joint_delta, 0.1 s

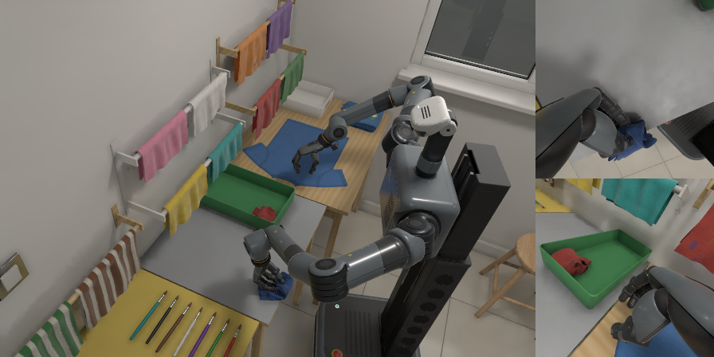R joints 98 131 -133 126 -86 21 -171, 389 -342 121, 0 26 -97, 100 -4 -1, 35, tips 17 21 123, 26 73 125, 6 73 125, -15 73 121. L joints 79 57 -99 105 98 -69 53, 440 154 34, -78 8 -62, -61 7 79, 3, tips 15 -38 123, 24 -56 126, 6 -60 123, -13 -52 121. Torso joints 617. Base. Camera 465 1039 1346, 4 -73 -68, -99 -12 7

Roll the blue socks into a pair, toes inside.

R500501501501499500500501t500500500i500500500m500499500r500499500 L504521493535457528528497t503486495i499510496m500501500r500500500 B500500500
